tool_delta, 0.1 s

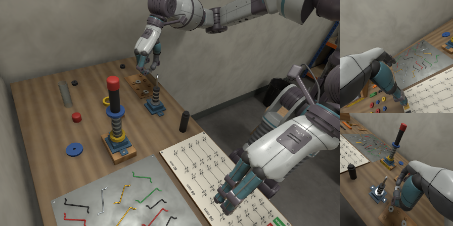R -29 494 737, 10 99 -9, -60 -1 -80, 9, tips 24 37 133, 28 75 136, 9 56 79. L 203 389 220, 0 100 0, 84 0 55, 119, tips 21 13 152, 30 -130 154, 6 -130 154. Base. Camera 644, 8 69 72, 99 -11 0

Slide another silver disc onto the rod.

R532511482501501499491t502511495i501490495m500500500 L500500500 B500500500
